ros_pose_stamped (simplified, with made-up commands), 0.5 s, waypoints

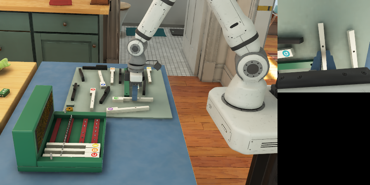R 464 -150 909, 1 0 -100, 9 100 0, 11. Camera 647 1046 1571, -15 -87 -47, -99 14 5
pose: {position: {x: 0.4638, y: -0.1499, z: 0.9091}, orientation: {x: 0.047, y: 0.999, z: 0.001, w: 0.003}}
gripper: {position: 0.0115}

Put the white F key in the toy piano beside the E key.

pose: {position: {x: 0.4648, y: -0.1485, z: 0.9323}, orientation: {x: 0.042, y: 0.999, z: 0.001, w: 0.003}}
gripper: {position: 0.0000}
